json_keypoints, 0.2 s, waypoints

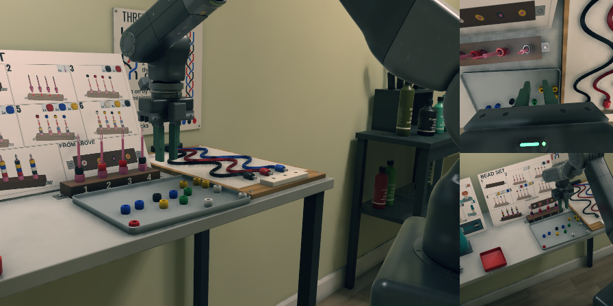R 658 -177 70, 0 0 -100, -27 -96 0, 25. Camera 96 579 272, 47 -86 -20, -88 -48 3
{"arm": {"points": [657.5, -176.3, 190.5, 663.7, -154.9, 70.4, 651.5, -198.1, 70.5]}}

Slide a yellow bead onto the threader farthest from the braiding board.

{"arm": {"points": [624.8, -176.2, 173.7, 630.5, -154.8, 53.7, 618.3, -198.0, 53.8]}}
